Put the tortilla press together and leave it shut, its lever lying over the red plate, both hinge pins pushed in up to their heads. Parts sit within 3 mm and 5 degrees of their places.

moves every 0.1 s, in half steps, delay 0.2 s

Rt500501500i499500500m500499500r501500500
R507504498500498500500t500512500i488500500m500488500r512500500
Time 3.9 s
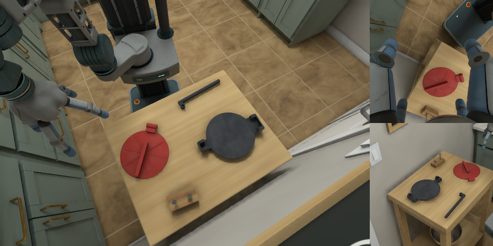C568 R416613296500600500598500522160t500407658i593500658m500593658r407500658e412560367

R516512496500496500500
R531526493500492500500t500511499i489500499m500489499r511500499
R547538489500488500500t500511499i490500499m500490499r510500499
R563552484500484500500t500512500i489500500m500489500r511500500
R575562481500482500500t500513500i488500500m500488500r512500500
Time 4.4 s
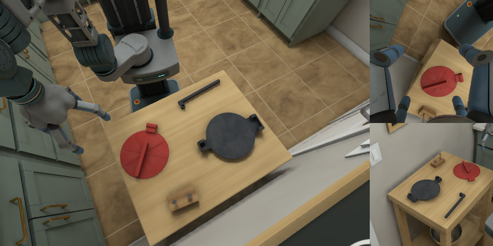C568 R421617295500600500597500526140t500421657i580500658m500580658r420500658e413560366

R582568479498480499500t500513500i488500500m500488500r512500500
R584570479498478499500t500512500i488500500m500488500r512500500
R581572480498480499500t500512500i488500500m500488500r512500500
R579574480500480500500t500512500i488500500m500488500r512500500
R572570482500482500500t500512500i488500500m500488500r512500500
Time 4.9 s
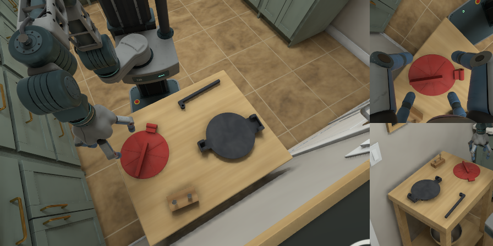C568 R441634290500600500591500542102t500441657i562500658m500562658r438500658e419561359

R563564485499484498500t500512500i488500500m500488500r512500500
R545550489499488498500t500510500i488500500m500488500r512500500
R528534492t500505500i489500500m500489500r511500500
R514518494498496499500t500503500i495500500m500494500r506500500
Rt500501500m500499500r501500500
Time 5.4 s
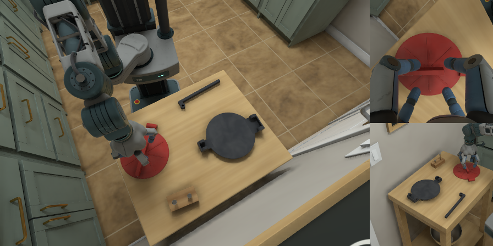C568 R457650286500600501584500554066t500459657i545500658m500545658r455500658e428564349

Rt500506499i493500498m500493498r507500498
Rt500501500i498500500m500498500r502500500
Rt500504499i493500498m500493498r507500498
R499502502t500504501i497500501m500497501r503500501
R499510502i497500501m500496501r504500501
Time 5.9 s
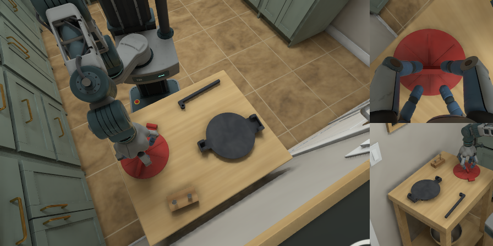C568 R458652285500600500583500555055t500463657i538500657m500537657r463500657e429564348

R500520500500502500500t500504501i497500501m500497501r503500501
R500526500t500506500i495500500m500495500r505500500
R502526501t500506500i495500500m500495500r505500500
R501524502t500506500i495500500m500495500r505500500
R500520500t500506500i495500500m500495500r505500500
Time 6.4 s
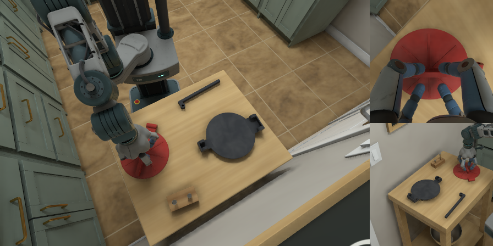C568 R458656285500600500584500555041t500471658i531500657m500531657r469500657e430565347

R498514499t500506500i495500500m500495500r505500500
R500508500t500506500i495500500m500495500r505500500
R500506500i495500500m500495500r505500500
Rt500500499i495500500m500495500r505500500
Ri495500500m500495500r505500500
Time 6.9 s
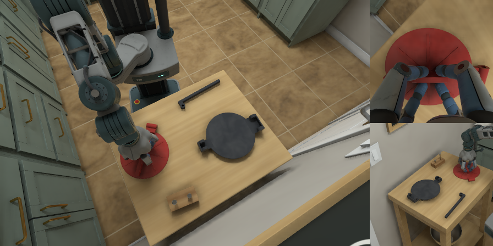C568 R458660285500600500584500555025t500479658i524500658m500524658r476500658e430566345

R502502501i495500500m500500499r500500499
Rt500509497i490500495m500490495r510500495
Rt500519491i476500486m500476486r525500486
Rt500525486i467500477m500466478r534500478
Rt500520489i472500482m500471482r529500482
Rt500522487i469500479m500468479r532500479
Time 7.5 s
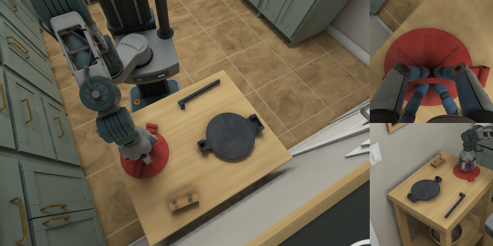C568 R458661285500600500584500555020t500481657i519500657m500520657r480500657e431566345

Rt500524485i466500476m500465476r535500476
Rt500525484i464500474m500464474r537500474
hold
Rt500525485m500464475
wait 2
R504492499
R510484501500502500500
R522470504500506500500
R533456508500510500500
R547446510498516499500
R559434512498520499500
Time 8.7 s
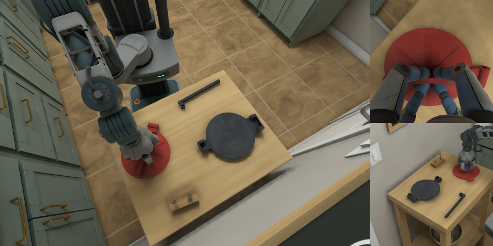C568 R460659286500600500585500553017t500482656i518500656m500519656r481500656e431566346

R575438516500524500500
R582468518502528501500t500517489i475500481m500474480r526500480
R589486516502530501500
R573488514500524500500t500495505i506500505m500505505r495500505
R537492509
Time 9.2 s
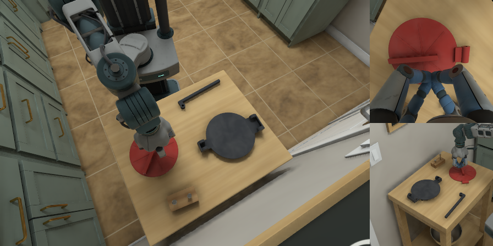C568 R477647289500600499593500536000t500490652i509500652m500509652r491500652e438564348

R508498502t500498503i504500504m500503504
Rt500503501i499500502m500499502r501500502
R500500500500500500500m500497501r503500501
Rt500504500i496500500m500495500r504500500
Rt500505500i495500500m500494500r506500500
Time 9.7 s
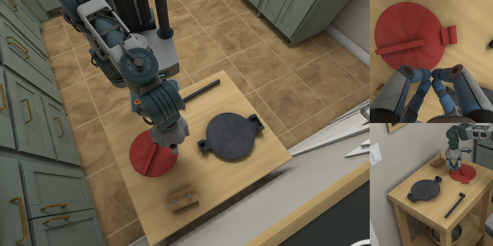C568 R486645291500600499597500526007t500487657i514500657m500513657r486500657e444564347

R496500499t500491500i507500500m500508500r493500500
R486502498500496500500t500480499i519500499m500520499r480500499
R473506494500490500500t500478499i525500499m500524498r475500498
R451512489500484500500t500481499m500520499r480500499
R437516487500480500500t500490500
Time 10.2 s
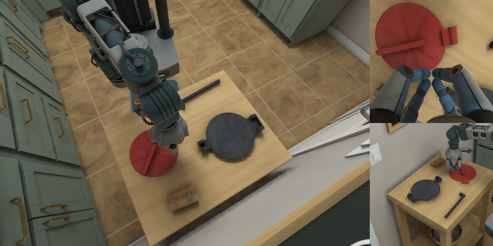C568 R485645290500600499596501526019t500480658i519500658m500519658r481500658e443564347

R431522486500478500500t500495500
R439524488500480500500
R457522491502486501500
R475514494500492500500
R489508497500498500500
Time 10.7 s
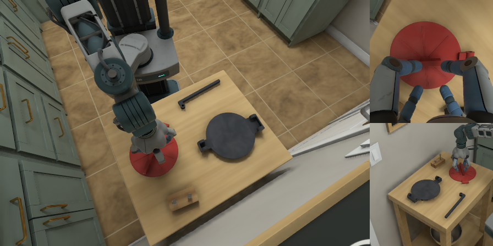C568 R470650287500600499590500543058t500462657i538500657m500538657r461500657e436564348

hold
hold
hold
hold
R502510501t500505500i495500500m500495500r505500500
R502520501
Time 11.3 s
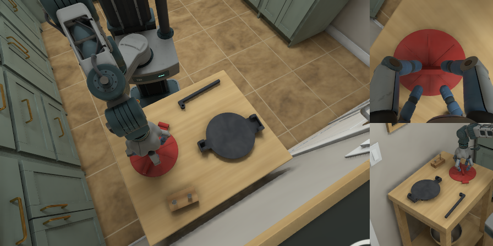C568 R467652287500600500589500546058t500462657i538500657m500539657r461500657e434564347

R502526501t500505500i495500500m500495500r505500500
R502524501t500505500i495500500m500495500r505500500
R499524502t500505500i495500500m500495500r505500500
R500520500t500505500i495500500m500495500r505500500
R500514500t500505500i495500500m500495500r505500500
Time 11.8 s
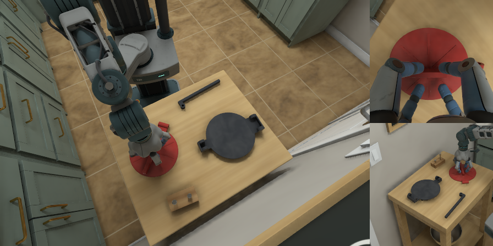C568 R467657287500600500589500545046t500468657i532500657m500533657r467500657e435565346

R500510500t500505500i495500500m500495500r505500500
R500506500t500505500i495500500m500495500r505500500
R500504500t500505500i495500500m500495500r505500500
Rt500502500i495500500m500495500r505500500
Rt500499500i499500500m500495500r505500500
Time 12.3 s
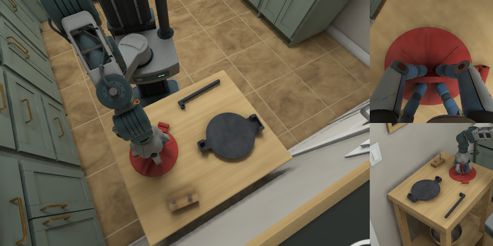C568 R467660287500600500589500545030t500476657i525500657m500525657r475500657e436566345

R500500500i501500500m500495500r505500500
Rt500501499i498500499m500499499r501500499
Rt500512495i482500492m500486493r514500493
Rt500520491i471500484m500474485r525500485
Rt500519490i471500483m500473483r527500483
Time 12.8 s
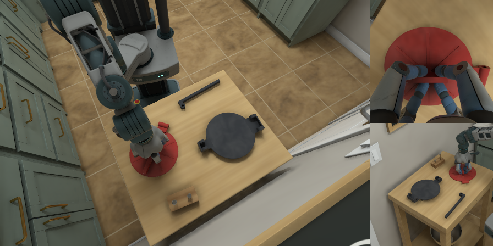C568 R467661287500600500589500546024t500477657i523500658m500520657r480500657e436566345

Rt500517491
Rr526500484
Rm500474484
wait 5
R502496501
hold
Rt500517491i471500482m500472483r527500483
Rt500520489i468500479m500469479r531500480
Rt500522487i464500475m500466476r534500476
R502492501t500523486i463500474m500464474r535500475
R504484499
R510472501500502500500
R520454504498506499500
R533442510498510499500
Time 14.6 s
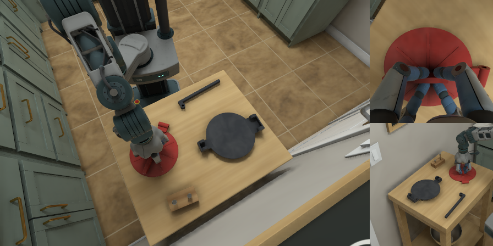C568 R468661287500600500589500546018t500481656i519500657m500518656r482500656e436566345

R547426510500516500500
R563430513500520500500
R575442514498524499500
R584458519500528500500
R590468519500530500500
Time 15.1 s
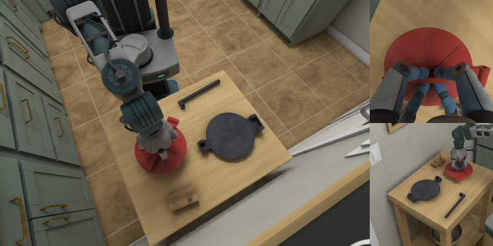C568 R478648289500600500594500535018t500481656i519500657m500518656r482500656e439564347

R594476522500530500500
R596482522500532500500
R596486521501532498500
R594492520501530498500
R594496520498530499500
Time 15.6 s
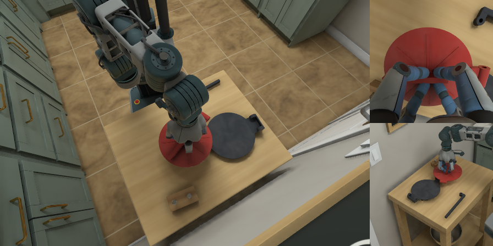C568 R501642293499600500600501509018t500481656i519500657m500518656r482500656e453565346

R594498522498532499500
R592498521498532499500
R588500520501528498500
R578500517501526498500
R564500515498522499500
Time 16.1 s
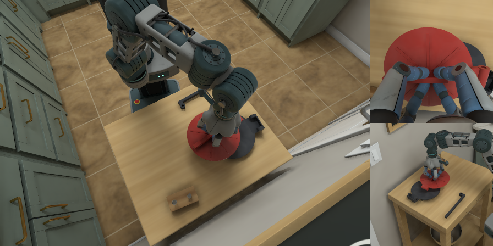C568 R529644299499600500597501477018t500481656i519500657m500518656r482500656e475571344

R545496511498516499500
R529492509498510499500
R515490505
R506490502501502498500
hold
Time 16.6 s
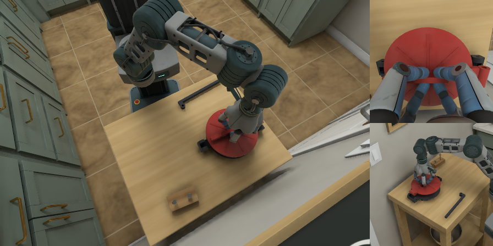C568 R542646301499600500593501463018t500481656i519500657m500518656r482500656e484574343

hold
hold
hold
hold
R497488503
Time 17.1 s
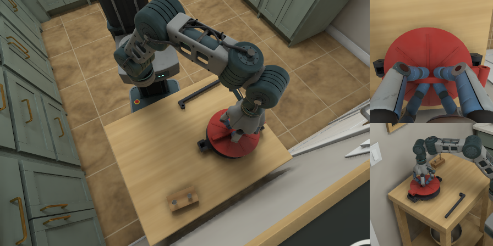C568 R543647301500600500592500462018t500481656i519500657m500518656r482500656e484574343

R494488505
hold
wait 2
R499490502
R499492504t500522487i463500473m501464473r536500474
R498494506
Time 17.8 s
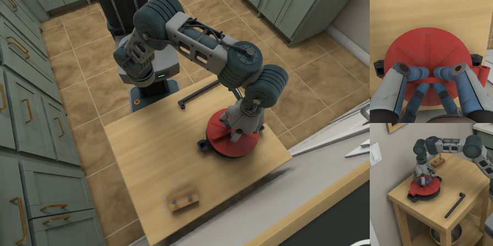C568 R543647302500600500592500462018t500481656i519500657m500518656r482500656e484574343

R496496505e494502498
R497498503
R498500501
R499500502
R500498500
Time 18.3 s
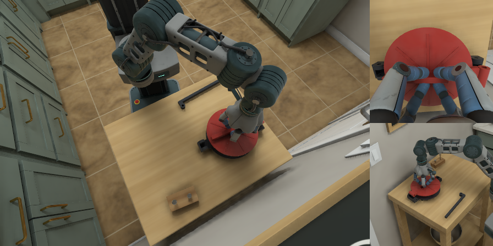C568 R543648302500600500592500462018t500481656i519500657m500518656r482500656e483574343

R499496496
R500494494
R502494494
R500494500
R497496503
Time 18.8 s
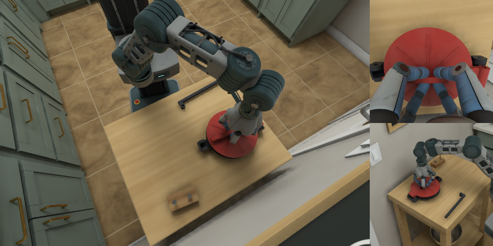C568 R543651301500600500592500462018t500481656i519500657m500518656r482500656e484575342

R497498503
R497498503
R499498504
R497500503
R498500501
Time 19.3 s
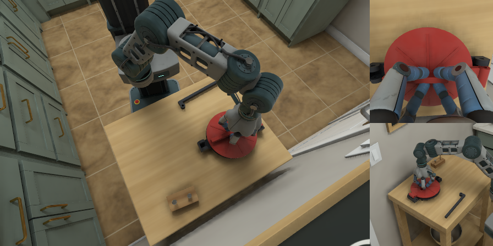C568 R543653301500600500593500462018t500481656i519500657m500518656r482500656e484576342

R498500501
R499498502
R499496502
R498488501
hold
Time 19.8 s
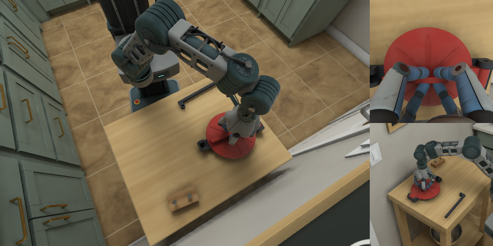C568 R543656302500600500592500462018t500481656i519500657m500518656r482500656e484576342

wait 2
R499488502
Rt500521488m501464473
R499498502t500521489i467500480m501464473r531500481
Rt500511495i478500488m501476486r519500491
Rt500484506i520500507m501506503r479500508
Rt500448507i567500504m500548508r432500504
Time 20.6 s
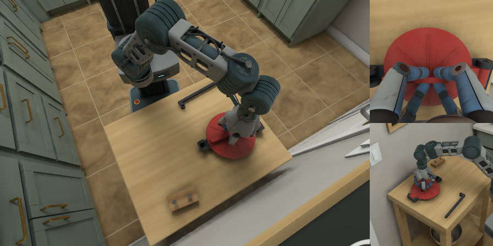C568 R543656302500600500592500462018t500481656i519500657m500518656r482500656e484576342

Rt500434503i600500483m500562505r399500483
Rt500454498m500560498
Rt500473493i546500477m500534494
Ri518500487m500527491r484500488
Rt500491497i508500493m500516494r492500493
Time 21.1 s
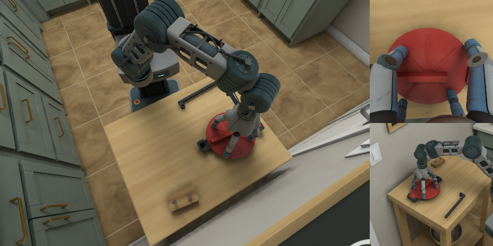C568 R543655302501600500592499462134t500419662i605500652m500572664r395500652e484576342

Rt500502499m500501498
R500494500t500512500m500487501
R499486502t500512500m500486501
R497476510500502500500t500511500m500488500
R494470521500506500500t500511500m500489500
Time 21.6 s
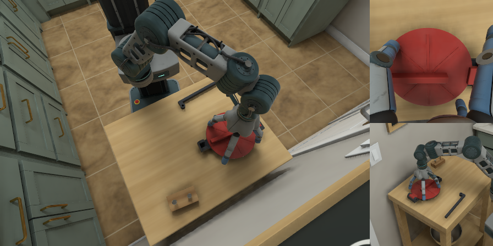C568 R543655302500600500592500462158t500412658i624500638m500589657r377500639e484576342

R490468541500512500500t500511500m500488500
R486470561499518502500t500511500m500488500
R481478578500524500500t500511500m500489500
R479488592500526500500t500511500m500489500
R475498597502528501500t500511500m500488500
